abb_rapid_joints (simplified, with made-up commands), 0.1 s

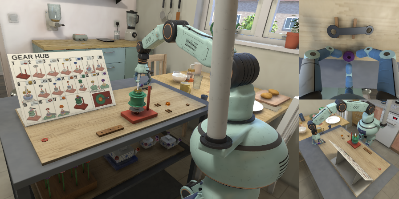R joints 17 62 48 3 61 -76, 633 -197 20, 1 0 -100, 53 85 1, 39, tips 0 -27 132, 24 14 132, -24 13 132. Torso joints 264. Base. Camera -295 715 466, 62 -68 -39, -71 -70 8
MoveAbsJ [16.8,61.8,48.0,3.2,61.4,-76.2], v10, fine, tool0;
g_MoveTo 38.7;
Set_thumb [0.0,-27.2,132.3];
Set_index [23.6,13.9,132.2];
Set_middle [-23.9,13.4,132.3];
Set_torso [263.5];
Set_base [0.0,0.0,0.0];

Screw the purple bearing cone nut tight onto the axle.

MoveAbsJ [16.7,62.6,47.6,3.2,61.0,-76.2], v50, fine, tool0;
Set_index [23.6,13.5,131.6];
Set_middle [-23.7,13.5,132.4];
Set_base [-0.1,0.0,0.0];
